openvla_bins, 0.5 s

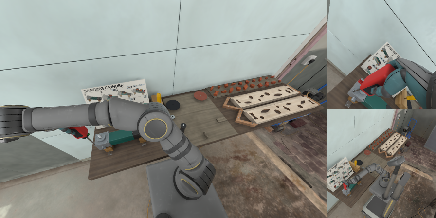R -370 76 452, 0 65 76, -25 -73 63, 36, tips 11 14 104, 17 62 105, 4 63 105. Base. Camera 674, 0 -65 -76

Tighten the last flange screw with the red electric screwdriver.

128 132 133 128 129 129 65 128 128 128 128 128 128 128 128 128 128 128 128
